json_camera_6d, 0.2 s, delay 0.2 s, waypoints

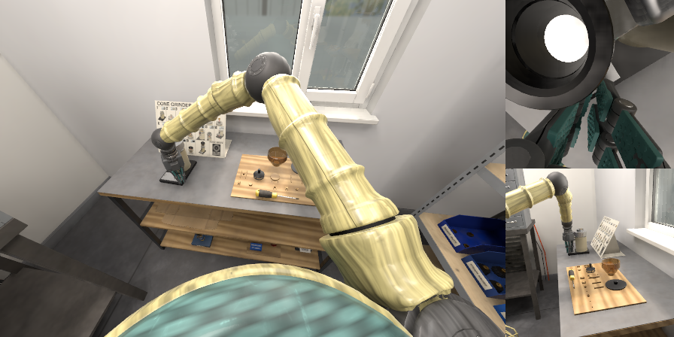R -358 45 838, 0 71 70, 88 -34 34, 8. Camera 666, 0 -71 -70
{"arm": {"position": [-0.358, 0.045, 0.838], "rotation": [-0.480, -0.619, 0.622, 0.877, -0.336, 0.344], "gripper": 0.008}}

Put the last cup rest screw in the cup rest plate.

{"arm": {"position": [-0.359, 0.046, 0.840], "rotation": [-0.481, -0.619, 0.621, 0.877, -0.336, 0.344], "gripper": 0.007}}
